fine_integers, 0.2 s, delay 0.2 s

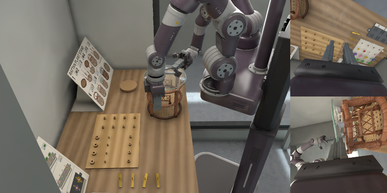R 364 -50 220, 10 100 0, 1 0 -100, 4. L 245 344 310, 0 0 -100, -64 77 0, 29. Base. Camera -170 1028 1010, 44 -64 -63, -85 -53 -5
36362,-5016,22002,-15719,733,-820,355,24539,34422,30975,-10728,29504,24,2896,0,0,0

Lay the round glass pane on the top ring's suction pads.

36377,-5043,21371,-15602,748,-821,0,24552,34410,30974,-10729,29502,35,2896,-10,11,5
